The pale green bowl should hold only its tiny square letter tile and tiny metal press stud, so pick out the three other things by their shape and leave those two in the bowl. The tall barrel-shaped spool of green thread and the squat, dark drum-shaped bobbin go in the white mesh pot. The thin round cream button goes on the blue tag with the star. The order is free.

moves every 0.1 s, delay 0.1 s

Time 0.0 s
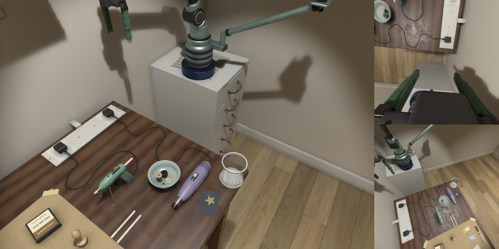C545 R441602460500600500417500556080

hold
R502503496500499500500
R504508491500498500500
R508515482499496501500
R512521473498494502460
R514525466498493502460
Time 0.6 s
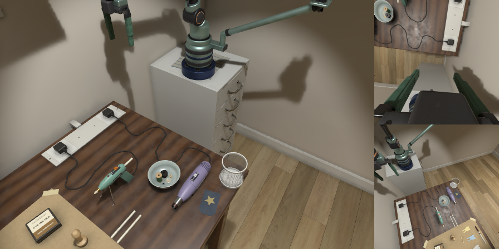C545 R443607454499600499414500552080

R516528462498493502460
R517528460497493502460
R518528460497493502500
R518528459497494502500
R518527458497494502500
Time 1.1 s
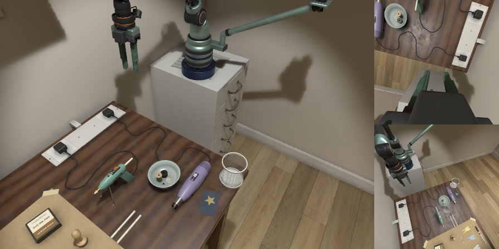C545 R453622433497600495408499540031

R518526458497494501500
R518527459497494501500
R519527459496495501500
R518527459496496501500
R518527458496496501500
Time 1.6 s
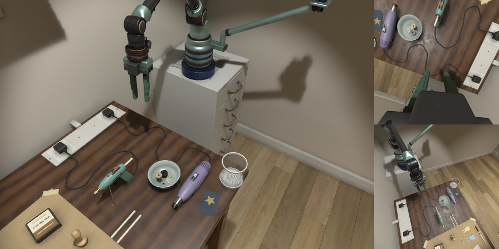C545 R463637411496599489405499530031

R518527458496496501500
R518527459496497501500
R518528459496497501500
R517531461497497501500
R515535464497498500500
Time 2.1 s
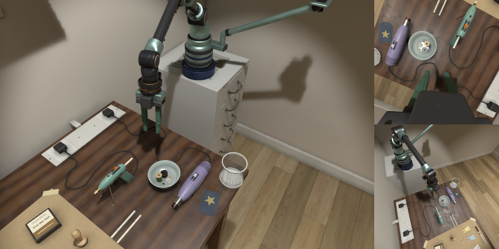C545 R474653389495598483403499523031

R513537468497498500500
R512537472497498500500
R509530478497499500500
R506521485
R503512491
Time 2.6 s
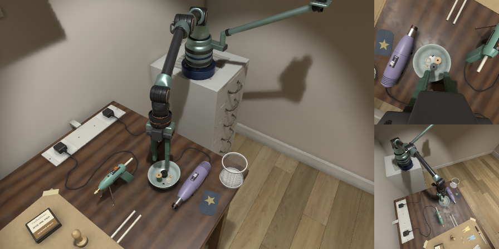C545 R480672375496598479402500521031

hold
hold
hold
hold
R500508499499499500500
R501517498
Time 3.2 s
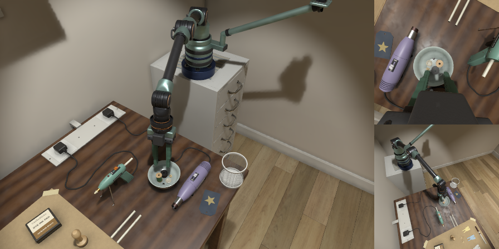C545 R481674373496598479402500521031

R502522498
R502522498499500500500
R501518499
R500513500
R500506500
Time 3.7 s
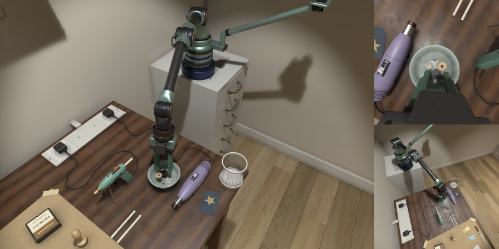C545 R482684372495597477402500520031

R500502500
hold
R500500500500500500469
hold
hold
hold
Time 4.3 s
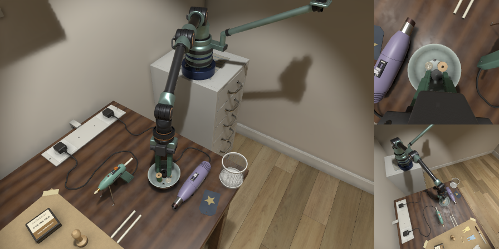C545 R482686372495597477402500520023

R500499500
R500493500
R501484501
R508474501500498500500
R516467501500497500500
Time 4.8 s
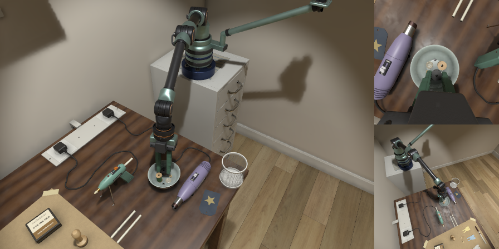C545 R482681373495597477402500520023

R527467501500495500500
R538470500500493500500
R544476500499492500500
R547481500499492500500
R549484499499492500500
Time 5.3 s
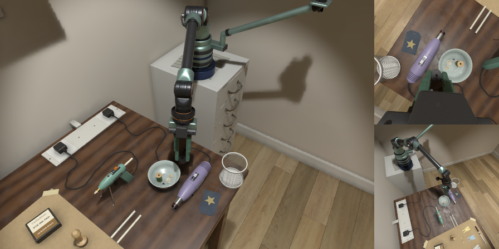C545 R500665373498597475400500508023

R549486499500491500500
R550489499499491500500
R551492499499491500500
R548496500499492500500
R544500500499492500500
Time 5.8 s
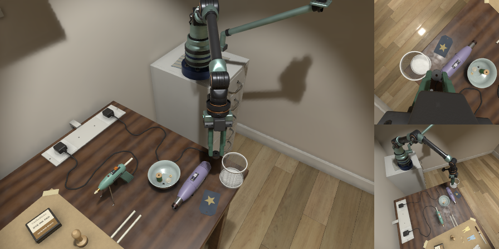C545 R527658373502596474400500491023

R533502499499494500500
R522502499500496500500
R512501500
hold
hold
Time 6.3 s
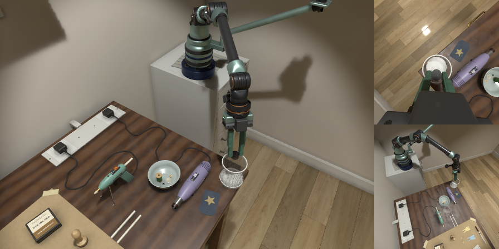C545 R540659373505596474401500483023

hold
R499507498
R499514497
R500523494
R500531492
R500535491
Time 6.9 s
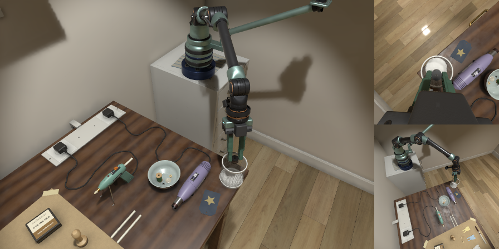C545 R540665372504596474401500483023

R501534491
R501529493
R501522495
R500516497
R500511499500501500510
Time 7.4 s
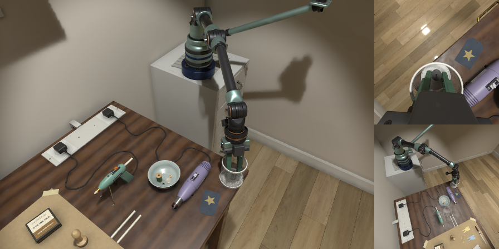C545 R540682368504596474401500483023

R500506499500501500506
R500502500500500500500
hold
hold
hold
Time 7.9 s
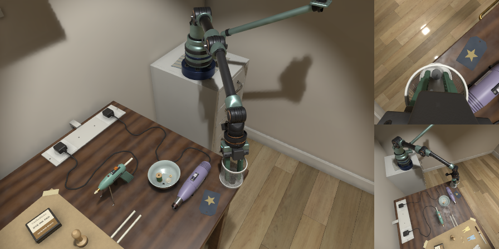C545 R540685368504596474401500484029

R500493501
R500484504
R499472508
R498463511
R498457512
